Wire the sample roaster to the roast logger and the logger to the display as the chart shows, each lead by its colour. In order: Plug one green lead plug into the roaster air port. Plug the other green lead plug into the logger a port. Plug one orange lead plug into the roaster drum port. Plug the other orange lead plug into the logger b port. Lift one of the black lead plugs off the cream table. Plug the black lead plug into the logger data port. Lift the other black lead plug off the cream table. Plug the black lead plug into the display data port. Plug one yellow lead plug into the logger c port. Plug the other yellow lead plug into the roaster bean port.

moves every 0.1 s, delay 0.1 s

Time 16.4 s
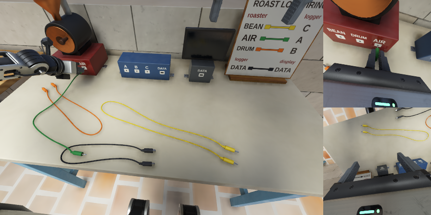C550 R537520313500600500400500510110e591478267 L406592383508564576599500490011e382529278 E505550

L501499512
L501499512
L502498511
L502498509
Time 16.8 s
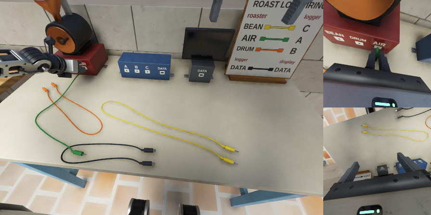C550 R537520313500600500400500510110e591478267 L406593386508566575600500490012e384528281 E505550

L501498504
L501498500
L501498500
hold
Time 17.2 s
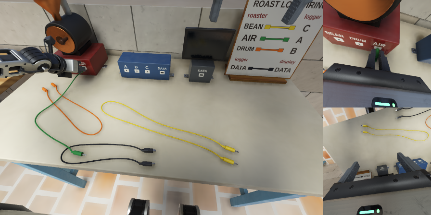C550 R537520313500600500400500510110e591478267 L406593385507565576600500490011e383529279 E505550

hold
L502499504
L502499507
L502499509e506497508
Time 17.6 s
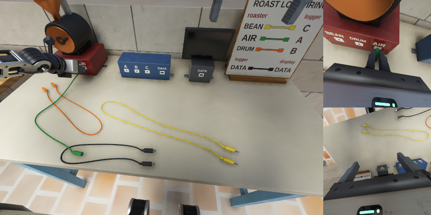C550 R537520313500600500400500510110e591478267 L406592386508565576600500490011e383529280 E505550

L502499512
hold
hold
L501498501
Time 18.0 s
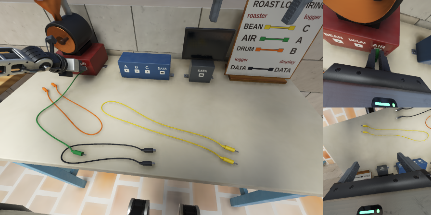C550 R537520313500600500400500510110e591478267 L406593387507565575600500490011e385528282 E505550

L500498497
L500499496
L501499496
hold
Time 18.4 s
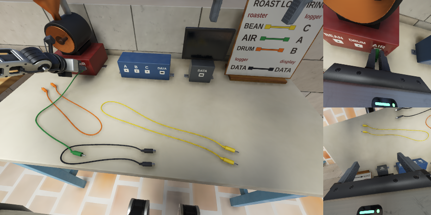C550 R537520313500600500400500510110e591477266 L406592386508564577600500490011e383528280 E505550

hold
L501500496499501500517
hold
hold
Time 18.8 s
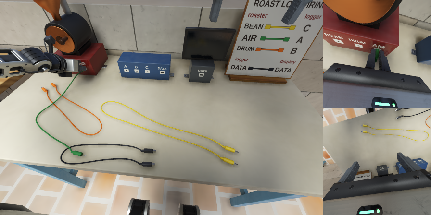C550 R537520313500600500400500510110e591477266 L406592386508564577599500490025e383528280 E505550

hold
L499501500
hold
hold
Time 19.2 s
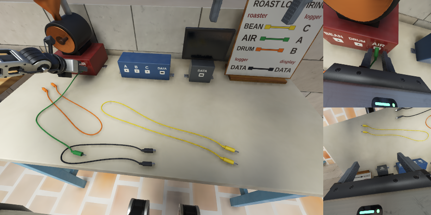C550 R537520313500600500400500510110e591478267 L406592385508564576599500489028e383528280 E505550

hold
L499490491
L499480481500501500500
L501477471500505500500
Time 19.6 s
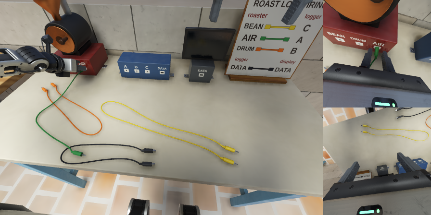C550 R537521313500600500400500510110e591478267 L405588381508564576599500489028e380527275 E505550

L505482464500511500500
L508490462500516500500
L509498463500518500500
L510502465500519500500
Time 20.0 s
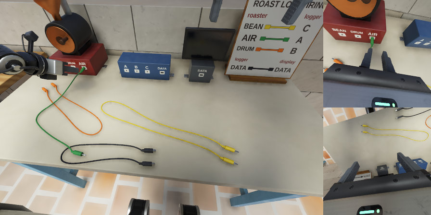C550 R537520313500600500400500510110e591478267 L408583366523564573595500469028e373528260 E505550

L511502465500519500500
L511502465500519500500
L511502465500520499500
L511502465499520499500
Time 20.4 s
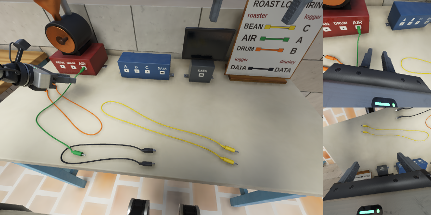C550 R537520313500600500400500510110e591478267 L413584351543564564583500444028e371531248 E505550

L511501465500519500500
L511502465500519500500e500508480
L511502465500519500500e500509483
L511502466500520500500e500507485
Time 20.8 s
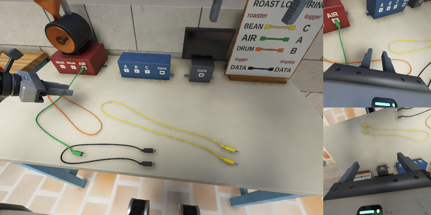C550 R537520313500600500400500510110e591478267 L417584338557564551567500426028e370533241 E505550

L510502465500520500500
L510502465499519500500
L510501466499519500500
L510502466500519500500
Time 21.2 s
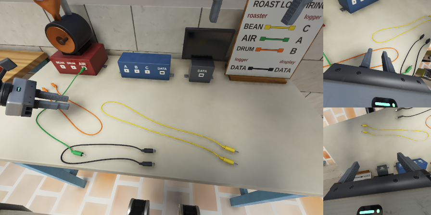C550 R537521313500600500400500510110e591478267 L422585321570564530540500408028e370536234 E505550

L510502465500519500500
L511502465500519500500
L511503466500519500500e501505494
L510505467499519500500
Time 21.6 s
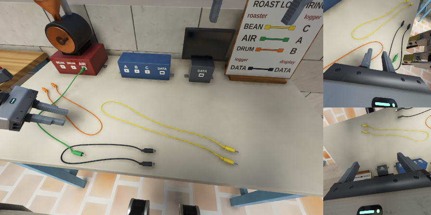C550 R537521313500600500400500510110e591478267 L426586306576564510513500401028e371538230 E505550

L509508469499519500500
L508513471500519500500
L507516474500518500503
L506516481500515500500
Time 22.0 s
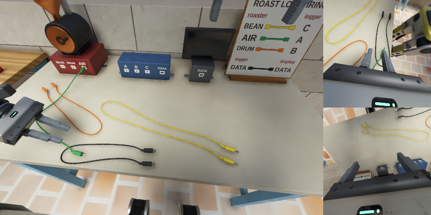C550 R537520313500600500400500510110e591478267 L429590294576564491488500401028e371537231 E505550

L504515488500511500500e498491513
L502509494e499492509
hold
L500500500500500500500
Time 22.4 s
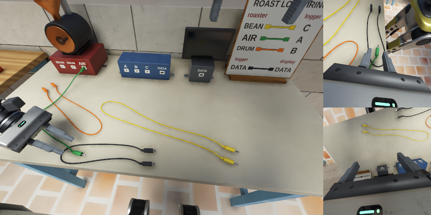C550 R537520313500600500400500510110e590477267 L431595290575564481475500403031e370534235 E505550

hold
hold
hold
L507507497500500501495
L513514494
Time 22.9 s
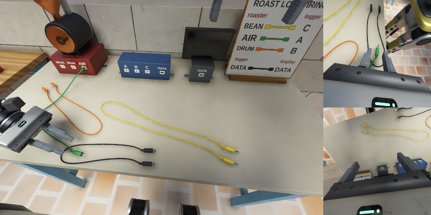C550 R537520313500600500400500510110e591477267 L432596289574564481475500403027e370534236 E505550

L512517495
L506516497
L502510499e499496509
L500504500500500500500
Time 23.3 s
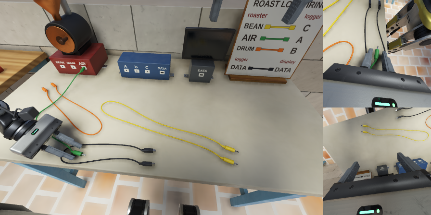C550 R537520313500600500400500510110e591477267 L435602288574564481475500403026e370534238 E505550

hold
L500500500500500500474
hold
hold
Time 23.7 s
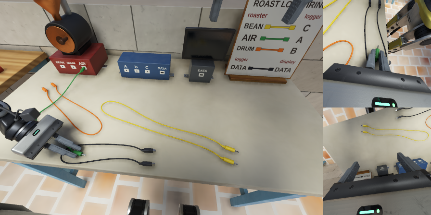C550 R537520313500600500400500510110e591478267 L435602288574564481475500403011e370533240 E505550

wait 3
L501487504500496500500
L502474509500491501500
L504471515500486503500
L506475521501483505500
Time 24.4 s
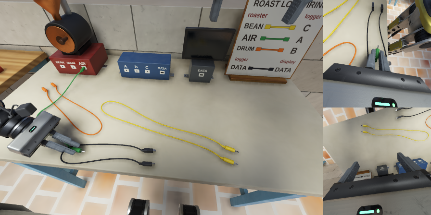C550 R537520313500600500400500510110e591478267 L436597289575565486481500402011e370533236 E505550

L508484527501483507500
L508493530500483508500
L508497531499483509500
L508498530499483510500
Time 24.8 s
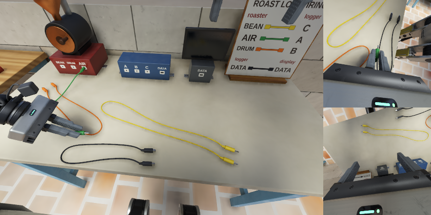C550 R537520313500600500400500510110e590478267 L439590302568573506509499400011e370532237 E505550

L509498530498483510500
L508498531498483509500
L508498531498483508500
L508498532497482507500
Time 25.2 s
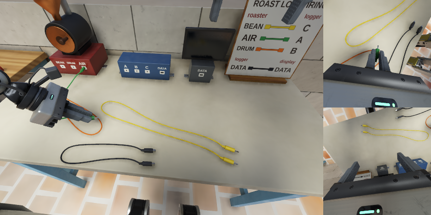C550 R537520313500600500400500510110e590477267 L442589313555582517530500405011e370531246 E505550

L509498534498481505500
L509498535499481503500e509494532
Re501498501 L509498534500481500500e509493529
L509498534502481497500
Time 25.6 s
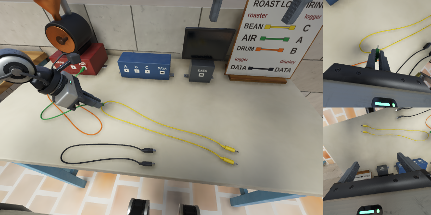C550 R537521313500600500400500510110e591478267 L447589330541586529557500418011e375529264 E505550

L509499533504481496500
L509498532506482495500
L509498531507483494500
L508498530508483494500
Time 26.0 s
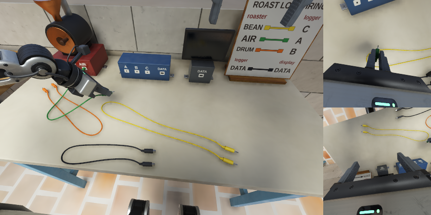C550 R537521313500600500400500510110e591478267 L450588342537582543575500434011e378530270 E505550

L508498530509483494500e509503518
L508498530509483495500e511502520
L507500531508483496500
L507503531508483497500
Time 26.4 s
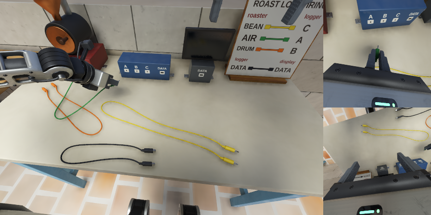C550 R537520313500600500400500510110e591478267 L454587355531573561589500455011e382530278 E505550

L507507533507482497500
L506510532505482498500
L504512527503485499500
L502511520502489500500
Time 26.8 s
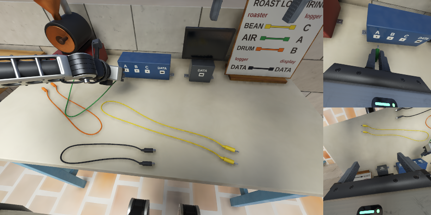C550 R537520313500600500400500510110e590477267 L457589369516566574598500479011e391535289 E505550

L500507511501493500500
hold
hold
hold
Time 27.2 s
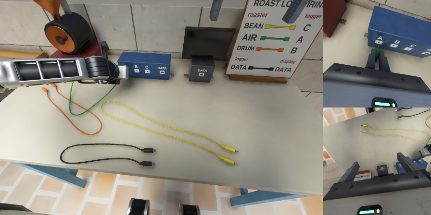C550 R537520313500600500400500510110e590477267 L457592375508564576599500490011e396538293 E505550

L501501504
L501501508
L501500509
L501500509
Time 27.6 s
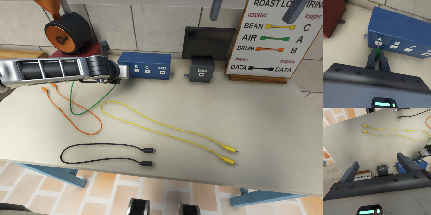C550 R537520313500600500400500510110e590478267 L457592376508564576599500490011e397538294 E505550

L501499510
L501500510
L501500512500501500500
L501500511e506496505
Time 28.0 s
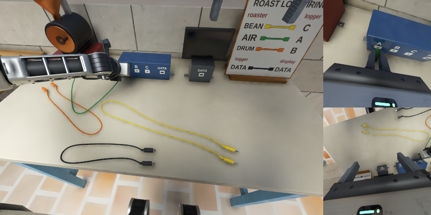C550 R537520313500600500400500510110e590478267 L458592380508565576599500490011e398538296 E505550

L501500510
hold
L500500502
L500500498
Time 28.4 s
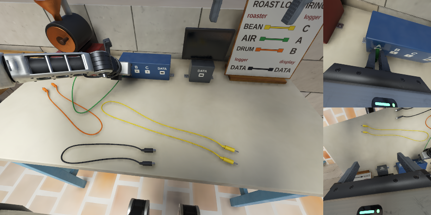C550 R537520313500600500400500510110e591478267 L458593381508566575599500489011e399538297 E505550

L500500497501500500500
hold
hold
L500500498500500500517
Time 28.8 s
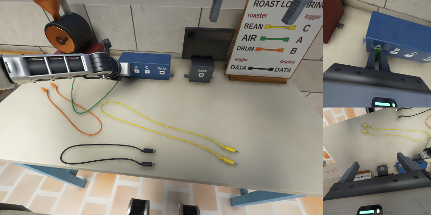C550 R537521313500600500400500510110e591478267 L458593381508565576599500489011e399538296 E505550

hold
L500499498
hold
hold
hold
